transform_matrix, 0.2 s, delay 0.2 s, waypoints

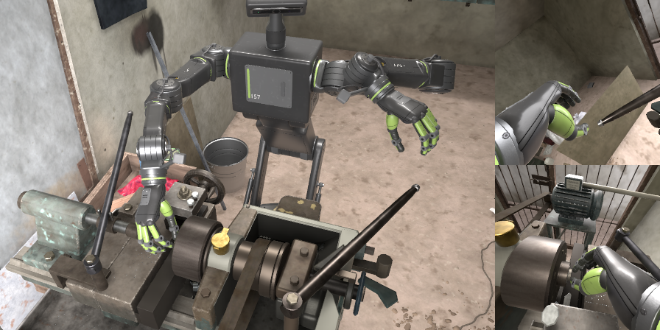R 744 -34 1105, 6 47 -88, 99 -16 -2, 17, tips 16 39 124, 21 65 125, 4 78 125, -12 92 122, -27 92 108. L 441 468 1274, 18 38 -91, -40 -81 -42, 47, tips 15 -16 124, 21 -77 125, 3 -78 125, -12 -79 122, -27 -80 109. Camera 1326 412 1940, -70 -29 -66, -35 94 -4
right matrix: 0.152 0.987 0.059 0.744 0.869 -0.162 0.468 -0.034 0.472 -0.020 -0.882 1.105; gripper: 0.017; thumb: 0.016 0.039 0.124; index: 0.021 0.065 0.125; middle: 0.004 0.078 0.125; ring: -0.012 0.092 0.122; little: -0.027 0.092 0.108
left matrix: 0.897 -0.402 0.182 0.441 -0.441 -0.812 0.381 0.468 -0.006 -0.422 -0.906 1.274; gripper: 0.047; thumb: 0.015 -0.016 0.124; index: 0.021 -0.077 0.125; middle: 0.003 -0.078 0.125; ring: -0.012 -0.079 0.122; little: -0.027 -0.080 0.109

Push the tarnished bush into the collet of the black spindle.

right matrix: 0.153 0.987 0.059 0.744 0.869 -0.162 0.468 -0.032 0.472 -0.020 -0.882 1.105; gripper: 0.012; thumb: 0.016 0.045 0.122; index: 0.021 0.065 0.126; middle: 0.004 0.077 0.125; ring: -0.013 0.091 0.122; little: -0.028 0.091 0.108
left matrix: 0.901 -0.394 0.181 0.441 -0.433 -0.816 0.383 0.468 -0.003 -0.424 -0.906 1.274; thumb: 0.016 -0.016 0.124; index: 0.021 -0.078 0.125; ring: -0.012 -0.078 0.122; little: -0.028 -0.080 0.109
